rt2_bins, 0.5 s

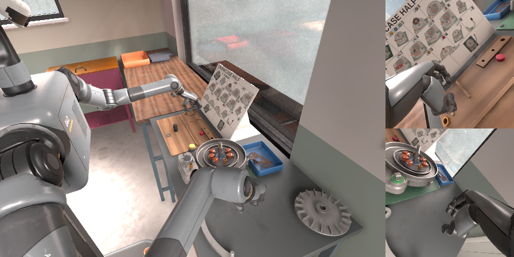R 532 -253 133, -2 -2 -100, 91 42 -2, 30, tips 17 24 124, 26 70 125, 6 70 125, -13 40 67. L 618 454 65, 0 -1 -100, -97 23 0, 12, tips 17 -26 108, 26 -66 109, 6 -44 74, -13 -40 66. Base. Camera 286 -575 702, 24 78 -58, 93 -35 -8

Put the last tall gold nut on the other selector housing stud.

0 128 128 128 128 128 128 176 128 128 128 128 128 128 128 128 128 128 128 128 149 182 113 126 128 124 223 128 128 128 128 128 128 128 128 128 128 128 128 128 128 128
